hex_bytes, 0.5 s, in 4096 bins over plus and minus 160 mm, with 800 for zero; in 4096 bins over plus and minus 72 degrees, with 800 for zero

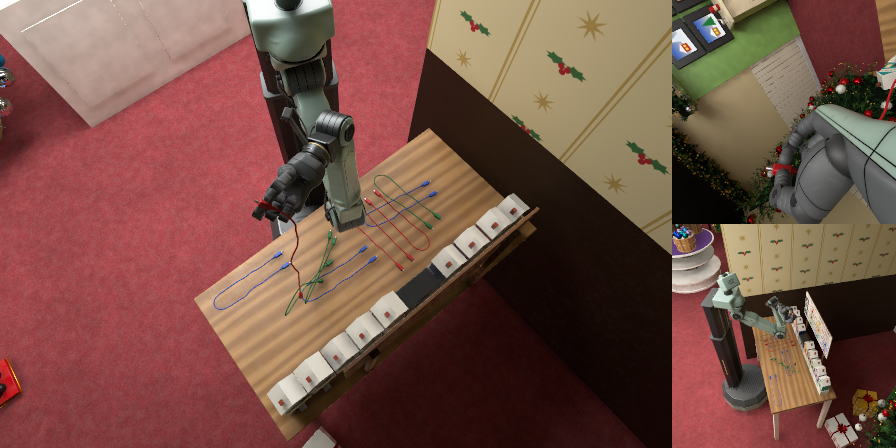R -162 722 334, -22 -64 -74, -51 72 -47, 1, tips 22 41 129, 27 67 131, 8 55 76, -14 52 67. Base. Camera 1485, -4 92 38, 100 4 0

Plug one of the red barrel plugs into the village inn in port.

81067289B85C812882FFF8027E580E80080C812800800800800800800800800800
